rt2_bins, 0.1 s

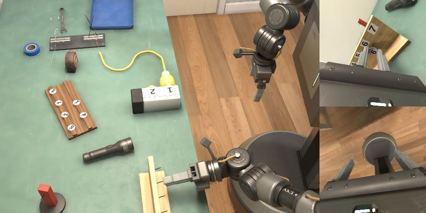R 313 42 84, 0 0 -100, 0 -100 0, 110. L 606 426 79, 96 17 -24, -17 -33 -93, 24. Base. Camera 614 926 1044, 2 -63 -78, -100 -5 1

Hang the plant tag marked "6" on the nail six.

0 128 128 128 128 128 128 0 129 128 128 128 128 128 204 128 128 128
